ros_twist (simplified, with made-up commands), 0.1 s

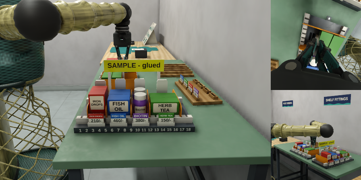R 545 -384 143, 0 -1 -100, -94 33 0, 8. Base. Camera 222 -1395 384, 33 88 -33, 93 -36 -1

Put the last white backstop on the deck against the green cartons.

twist: {linear: {x: 0.004, y: 0.002, z: -0.045}, angular: {x: 0.00, y: 0.00, z: 0.00}}
gripper: {position: 0.000}
cmd_vel: {linear: {x: 0.000, y: 0.000}, angular: {z: 0.00}}
